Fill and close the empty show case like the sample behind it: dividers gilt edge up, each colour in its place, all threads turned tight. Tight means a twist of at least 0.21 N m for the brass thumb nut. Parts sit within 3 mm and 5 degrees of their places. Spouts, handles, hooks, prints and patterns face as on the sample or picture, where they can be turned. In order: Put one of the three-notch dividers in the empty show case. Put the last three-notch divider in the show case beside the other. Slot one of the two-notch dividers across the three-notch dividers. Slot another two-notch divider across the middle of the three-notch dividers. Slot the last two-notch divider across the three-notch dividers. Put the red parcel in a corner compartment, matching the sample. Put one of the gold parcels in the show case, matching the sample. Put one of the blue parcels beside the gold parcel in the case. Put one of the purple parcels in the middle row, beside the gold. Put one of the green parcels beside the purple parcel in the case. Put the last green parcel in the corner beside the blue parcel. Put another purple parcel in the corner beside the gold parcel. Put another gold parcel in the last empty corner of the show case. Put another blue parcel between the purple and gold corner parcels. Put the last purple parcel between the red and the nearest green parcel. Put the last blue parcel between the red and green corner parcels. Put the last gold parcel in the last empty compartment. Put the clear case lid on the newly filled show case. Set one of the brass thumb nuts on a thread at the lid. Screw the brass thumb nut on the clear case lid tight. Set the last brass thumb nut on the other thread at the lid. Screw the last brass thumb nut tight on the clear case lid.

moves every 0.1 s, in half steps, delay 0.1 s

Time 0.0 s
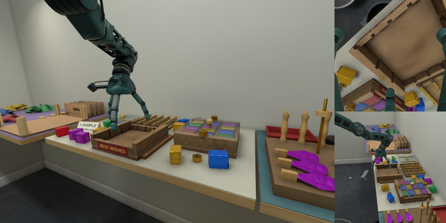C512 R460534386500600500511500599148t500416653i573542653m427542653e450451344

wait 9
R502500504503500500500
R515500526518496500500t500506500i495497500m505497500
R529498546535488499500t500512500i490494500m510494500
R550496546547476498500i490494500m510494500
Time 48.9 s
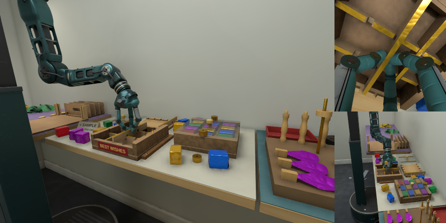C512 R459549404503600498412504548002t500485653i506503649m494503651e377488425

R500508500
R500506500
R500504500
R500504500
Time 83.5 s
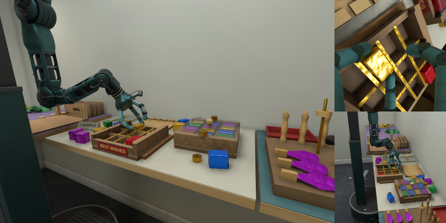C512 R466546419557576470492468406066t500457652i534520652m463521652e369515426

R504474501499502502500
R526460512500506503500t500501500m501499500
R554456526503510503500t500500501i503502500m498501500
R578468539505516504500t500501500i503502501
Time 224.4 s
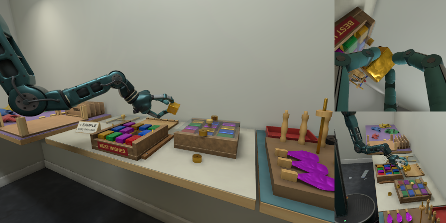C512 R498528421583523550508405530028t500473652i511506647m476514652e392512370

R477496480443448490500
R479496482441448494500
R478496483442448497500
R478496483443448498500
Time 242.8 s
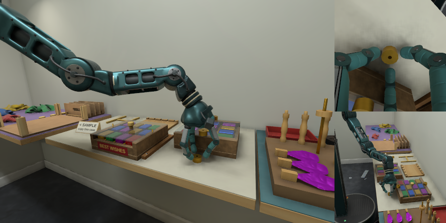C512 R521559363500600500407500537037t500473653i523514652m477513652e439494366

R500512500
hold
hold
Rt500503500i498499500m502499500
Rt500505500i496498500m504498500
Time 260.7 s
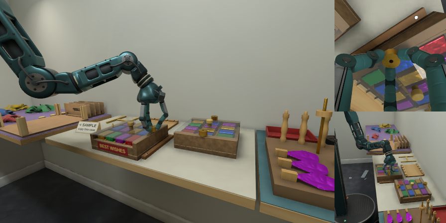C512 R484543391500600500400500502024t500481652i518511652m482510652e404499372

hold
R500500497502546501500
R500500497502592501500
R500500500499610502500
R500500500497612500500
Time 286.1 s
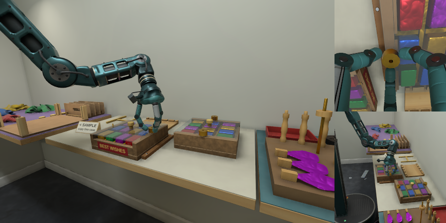C512 R484543391500600500433500575033t500475653i522513652m478513652e412494378

R500500500500412500500
R500500500501452498500t500505500m504498500
R498500499501522498500t500505500i495497500m505497500
R500500500500572500500t500503499i496498498m504498498
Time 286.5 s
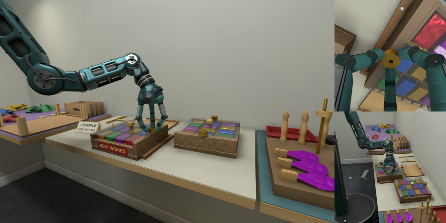C512 R484543391500600501412500547027t500480653i519511653m480511653e408496376

R500500500500588500500t500507497i492495496m509495496
R500500500500590500500t500508495i490494494m511493494
R500500500499588502500t500509495i489493494m512493494
R500500503499588502500t500504498i494497497m506497497
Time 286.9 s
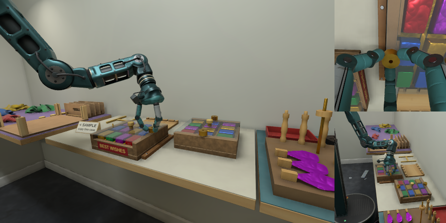C512 R484544391501600501457500590025t500481652i519511653m481511653e417491381

R500498503500588500500t500499501i500500501m500500501
R500498503500550500500t500498501i501500500m499501500
R502498501500480500500t500498500i501501500m498501500
R500498500500430500500t500498500i502501500m497502500
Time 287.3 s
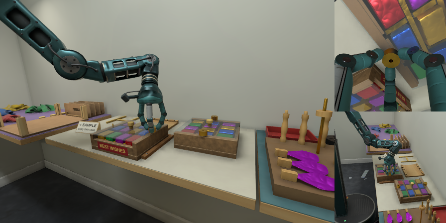C512 R484543391501600500493500600028t500478653i520512653m481511653e421487382

R498498499500414500500t500498500i502501500m497502500
R498500499500414500500t500496500i503502500m497502500
R500502500500414500500i502501500
R500500500500412500500t500506499i494497499m505497499
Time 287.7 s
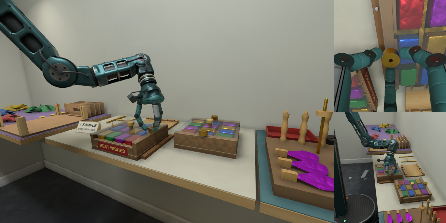C512 R484543391500600501441500581034t500475653i523513653m478513653e412494378

R500500500500412500500t500506500i494497500m505497500
R500500497500434497500t500506500
R498500499500468497500t500500499i499500500m504498500
R500500500500492500500t500504498i494497497m505497498
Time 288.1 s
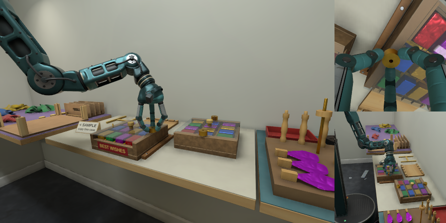C512 R484543391501600500407501538027t500479653i519511654m481511653e406497374

Rt500508497i490494495m509495495
Rt500509496i489493494m510494494
Rt500508497
Ri488493494m510494495
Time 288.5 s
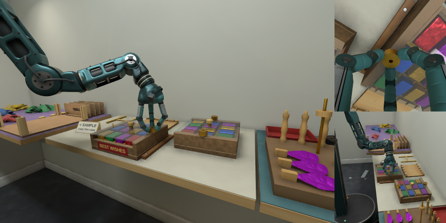C512 R484543391500600500407500538024t500481652i519511653m482511652e406497374

Rt500509497i487493494m512493495
Rt500510496i486492493m513493494
Rm514492493
Ri485492493
hold
R502498501500502500500t500512494i483490491m516491491
R502498501500510500500t500517491i477487486m522487486
R500498500500520500500t500515492i479488488m520489488
R500498500500526500500t500512494i482490490m516491491
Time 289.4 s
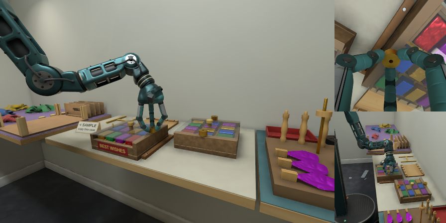C512 R484543391500600500411500545023t500482652i518510652m482510652e407497375

R502498501500528500500t500512495i483490491
R500498500500526500500
R500498500500526500500t500514494i480489489m518490490
R502500501500526500500t500516492i478488487m521488488
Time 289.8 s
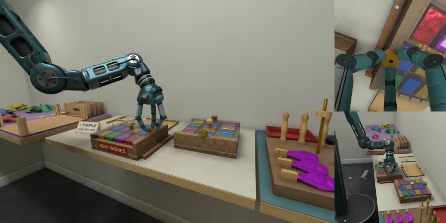C512 R484543391500600500420500560023t500481652i518510652m482510652e409496377

R502500501500528500500t500518491i476486485m523487486
R502500501500528500500
R502500501500526500500t500517491
R502500501500526500500
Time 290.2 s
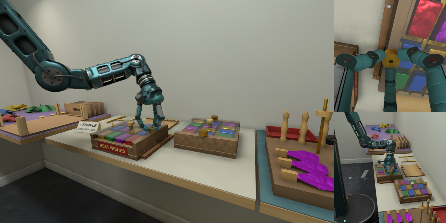C512 R484544391500600500433500575023t500482652i518510652m483510652e412494379

R502500501500526500500
R502500501500528500500
R502500501500528500500
R502500501500526500500
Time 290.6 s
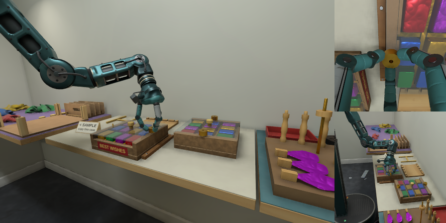C512 R484544391500600500450500586023t500482652i518510652m483510652e415492380

R502500501500526500500
R502500501500528500500
R502500501501528498500
R502500501501528498500
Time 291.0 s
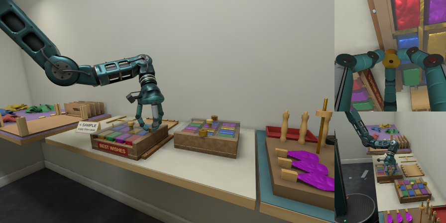C512 R484544391501600500470501595023t500482652i518510652m483510652e418490381

R502500501502528501500
R502502501502528501500
R502502501500528500500
R502502501500528500500
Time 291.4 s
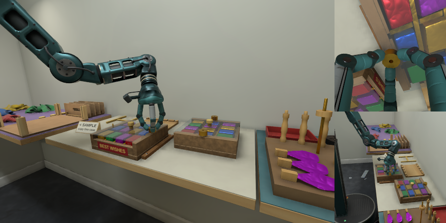C512 R484544391501600500489500599023t500482652i518510652m483510652e421488382

R502502501500528500500
R502502501500528500500
R502502501500528500500
R502502501502518501500
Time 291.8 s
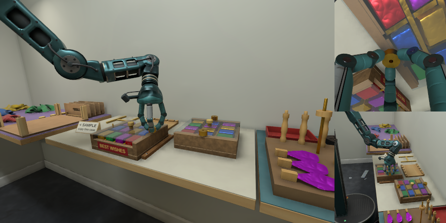C512 R484544391501600499506501600023t500481652i518510652m483510652e424485383

hold
R502502501500504500500m522489487
hold
hold
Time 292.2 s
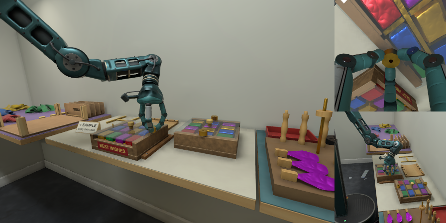C512 R484544391500600499510501599023t500481652i518510652m483510652e425485383

R500502503503504500500t500514494i482490490m517491491
R500504503t500505498i493496497m506497497
Rt500499500i501500500m499500500
Rt500499500m499501500
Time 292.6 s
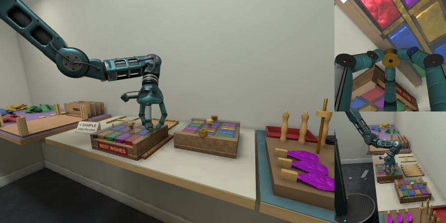C512 R484544391501600500511500599024t500480652i519511652m483510652e425485383

R500504503502502501500t500499500i501501500m498501500
Rt500499500i501501500m498501500
Rt500495499i504503499m495503500
Rt500492499i506503499m494504500
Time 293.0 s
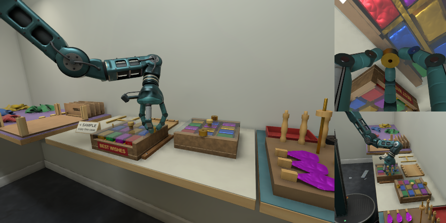C512 R484544391500600501512499599031t500476652i521512653m480511652e425484383

Rt500492500i505503500
Rt500496501m496502501
R500492500t500500501i501500501e500490500
R500478500t500501500e500476500
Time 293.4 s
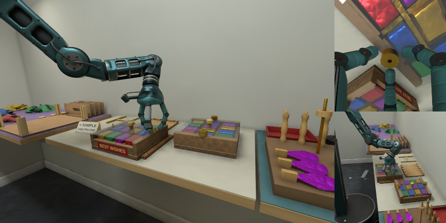C512 R484544391500600501512499599043t500469653i526515652m475514652e425484383

R500462500e500464500
R498450499e500460500
R498448499e500458500
R500454500e500458500
